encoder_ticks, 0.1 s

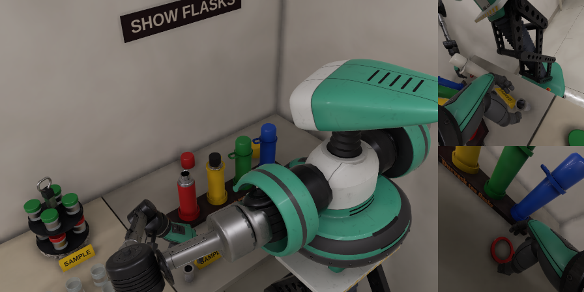R joints 63 78 -107 126 11 -43 80, 358 -254 39, 2 -1 -100, 99 12 2, 81, tips 15 -1 125, 24 95 126, 6 96 126, -10 40 66, -21 39 59. L joints 68 83 -94 113 116 -69 -101, 277 285 101, -1 0 -100, 47 88 0, 54, tips 15 -13 124, 24 -81 126, 6 -81 125, -10 -40 66, -22 -39 59. Torso joints 384. Base. Camera -445 666 1116, 65 -47 -60, -60 -80 -3
2770,2941,830,3485,2178,1555,2955,81,15,-1,125,24,95,126,6,96,126,-10,40,66,-21,39,59,2818,2993,983,3332,3371,1263,904,54,15,-13,124,24,-81,126,6,-81,125,-10,-40,66,-22,-39,59,384,0,0,2048

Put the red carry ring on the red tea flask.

2743,2916,828,3453,2137,1565,2990,83,15,-2,124,24,95,125,6,96,126,-10,40,66,-21,39,59,2819,2993,983,3333,3371,1263,905,54,15,-13,124,24,-81,126,6,-81,125,-11,-40,66,-21,-39,58,384,0,0,2048
